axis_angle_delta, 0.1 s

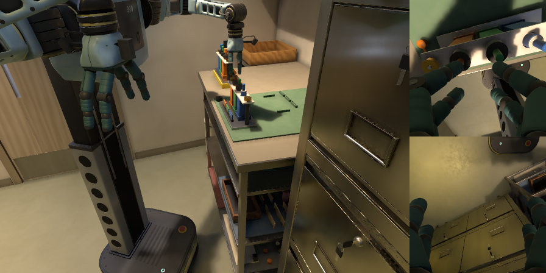R 303 -329 1209, 0 0 -100, 0 100 0, 112, tips 19 -66 131, 19 66 131, -19 66 131, -19 -66 131. L 374 375 1071, 0 0 -100, 20 -98 0, 32, tips 18 24 131, 19 -24 131, -19 -25 131, -19 24 131. Base. Camera 605 -694 1402, -29 80 -52, 95 31 -6

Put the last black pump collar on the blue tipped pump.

right position: 0.0 0.0 0.0; rotation: -0.30 -0.95 -0.06 0.1
left position: -3.3 3.4 -0.6; rotation: 0.00 0.00 1.00 29.1; gripper: 3.2; thumb: 0.0 0.1 0.0; index: 0.0 0.0 0.0; middle: 0.0 0.0 0.0; ring: 0.0 0.0 0.0
base: 0.0 0.0 0.0
